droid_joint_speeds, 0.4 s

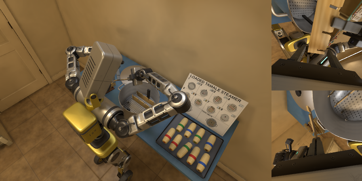R joints 127 34 -112 118 -45 34 -87, 354 40 310, 1 71 -70, -49 -61 -62, 3. L joints 101 60 -89 117 154 -75 43, 279 94 323, -49 -69 -53, 6 -64 77, 73. Torso joints 473. Base. Camera -181 -513 1109, 47 43 -77, 66 -75 -2

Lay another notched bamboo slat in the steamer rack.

[0.00, 0.00, 0.00, 0.00, 0.00, 0.00, 0.00, 1.00, 0.05, 0.06, 0.05, -0.25, -0.03, -0.35, -0.06, 0.34, 0.000, 0.000, 0.000, 0.000]
